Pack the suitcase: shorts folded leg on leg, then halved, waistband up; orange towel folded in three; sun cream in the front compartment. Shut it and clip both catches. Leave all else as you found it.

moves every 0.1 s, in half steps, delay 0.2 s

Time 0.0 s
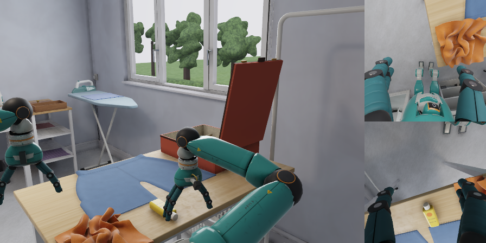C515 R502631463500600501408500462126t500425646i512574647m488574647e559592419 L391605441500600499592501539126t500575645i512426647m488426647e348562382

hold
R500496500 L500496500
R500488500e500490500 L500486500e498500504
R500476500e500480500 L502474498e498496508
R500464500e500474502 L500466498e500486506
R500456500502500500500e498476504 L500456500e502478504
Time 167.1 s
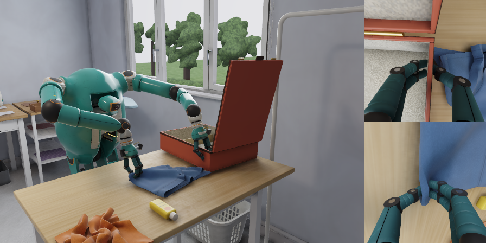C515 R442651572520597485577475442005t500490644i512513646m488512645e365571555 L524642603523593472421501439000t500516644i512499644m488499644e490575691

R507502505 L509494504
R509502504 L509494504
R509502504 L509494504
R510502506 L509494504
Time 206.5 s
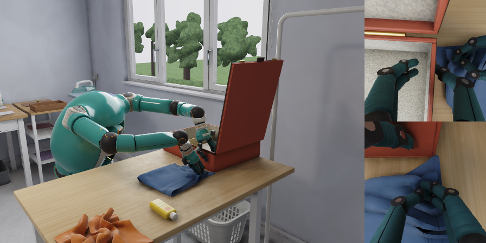C515 R517655587538586533565500424000t500503642i512499644m488496642e421607556 L529645607523593472422501438027t500523645i512479646m488479647e490598693

R488506490
R488506490
R489504492
R490504491
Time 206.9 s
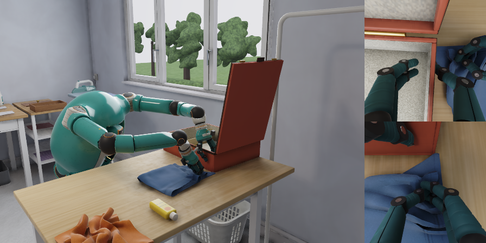C515 R515655585538586533565500424000t500503642i512499644m488496642e419607554 L529645607523593472422501438027t500523645i512479646m488479647e490598693

R490504489
R490504489
R490504489
R490504491
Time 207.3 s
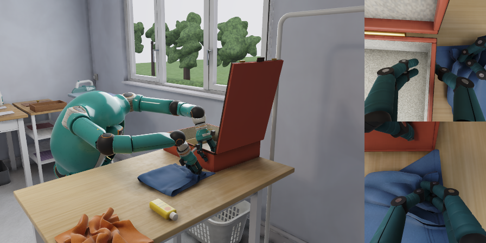C515 R513655584538587533565500424000t500503642i512499644m488496642e418607552 L529645607523593472422501438027t500523645i512479646m488479647e490598693

R489504492
R490504491
hold
hold
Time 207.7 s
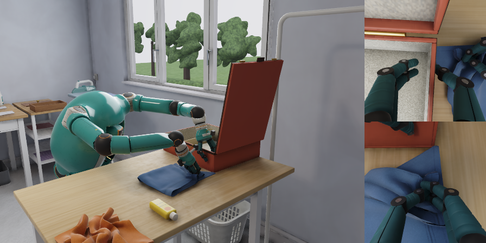C515 R511655582538587533565500424000t500503642i512499644m488496642e416607551 L529645607523593472422501438027t500523645i512479646m488479647e490598693

hold
hold
R500490500 L496484499
R502476500 L491466497
R502458502 L490450504
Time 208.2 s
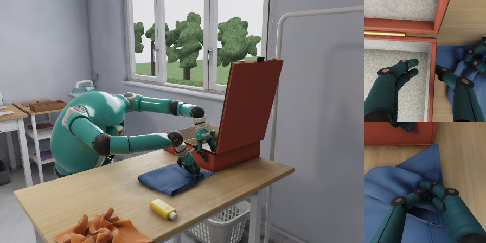C515 R511654582538587533565500424000t500503642i512499644m488496642e416606551 L529642607523593472422501438027t500523645i512479646m488479647e490597693

R503452504 L489448510498500500500
R503456504501510504500 L491456510
R500468502503522508500 L495470507498500498500
R498474500504528510500 L499478504495498497500
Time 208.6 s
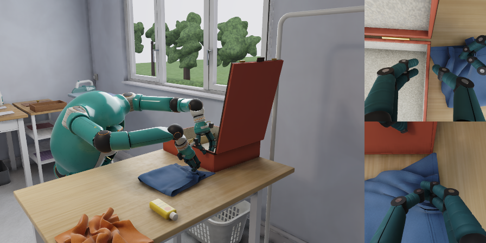C515 R512644583538587531561502421000t500503642i512499644m488496642e417602551 L527632609524593471422501438027t500523645i512479646m488479647e490592695

R496478499504528510500 L501480506
R498478500504530510500 L501482508498498498500
R498482500504528510500t500507496i500493497m500498500 L503486508496498499500
R498490502501518506500t500505498i500495498m500500501 L503492506
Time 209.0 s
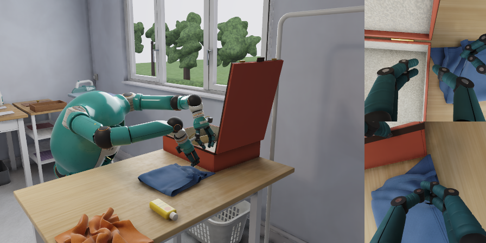C515 R511640583538589526544507411000t500503642i512499644m488496642e417598551 L527628610526592470422501437027t500523645i512479646m488479647e491590698

R498496500500506502500t500500499i500499500m500504502
Rt500495501i500503501m500507503
Rt500494502i500504502m500508504
Rt500495501i500503501m500507503
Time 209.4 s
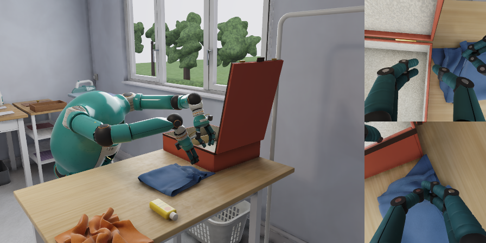C515 R511638583538590524537509407000t500500643i512501646m488498643e417596551 L527627610526591468423500436027t500523645i512479646m488479647e492590699

hold
Rm500508503 L500500500
L498498500
Ri500503501
Rt500495501i500504501
Rm500509504
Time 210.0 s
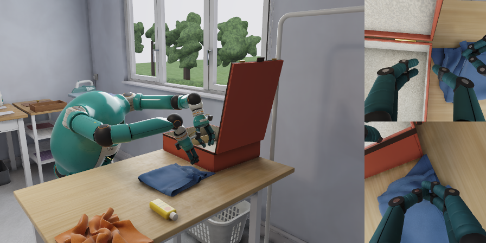C515 R511639583538590524537509408000t500499642i512501645m488498642e417596551 L527627611526591468423500437027t500523645i512479646m488479647e492590699

hold
R500496500501506504500t500492502i500507502m500512505 L503498504500500498500t500495500i500504500m500505500
R498488502503520508500t500483503i500516503m500521505 L508494511497498496500
R496484503504528510500t500472503i500521503m500524505 L511492514497498496500t500495500m500505500
R496486501504530510500t500470503i500524502m500531506 L508492513495498497500t500495500i500504500m500505500
R496488501504530512500t500483501m500521502 L508492509495498497500t500495500i500504500m500505500
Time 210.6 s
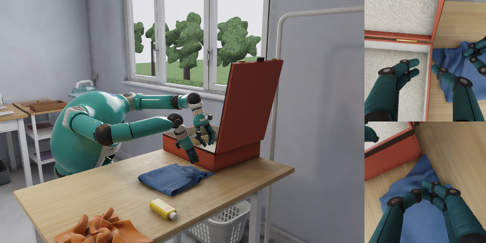C515 R510637583536591521525512404009t500485644i512513648m488510646e418595551 L529626612528590468423501436019t500518645i512482646m488483647e492590702

R496492501504530512500t500494500m500511500 L507494507495498497500t500495500i500504500m500505500
R498492502504530510500t500500501i500503499m500504499 L508496509t500495500i500504500m500506500
R498496502503532508500t500502500i500500499m500500499 L508498509498500498500t500495500i500504500m500505500
R500498502505532507500t500502500i500499499m500499500 L509498507498500498500t500495500i500504500m500506499
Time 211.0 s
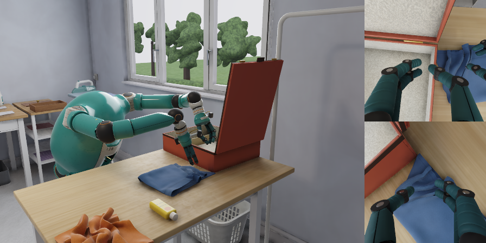C515 R510635583533593516501517401043t500469645i512529648m488529647e420592553 L530625614531589465424501435008t500513645i512486646m488489647e493590705

R498498502505530505500t500502500m500499500 L510500509498500498500t500495500i500504500m500506499
R498496502505530505500i500499500m500498500 L512502510498500498500t500496500i500504500m500504500
R498498502505532505500i500499500 L514502510i500504500
R500498502507532503500 L514502512498500498500i500504500
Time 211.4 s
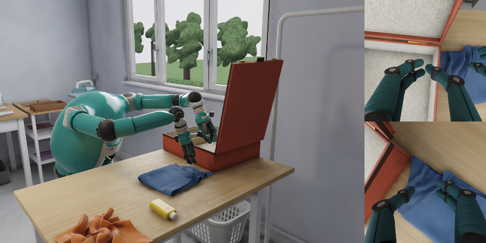C515 R509634583532594512480520404040t500471645i512528647m488528647e421591554 L532624616532588464424500435000t500507645i512490646m488495646e493591707

R500498500507530503500 L514502512i500499500
R498498500505530503500t500501501 L516502512t500492496i500504498m500506497
R498500502505532505500i500499500m500499500 L516502512500500498500t500483491i500511494m500514493
R500500502507532505500 L516502513498500498500t500476485i500518491m500520489
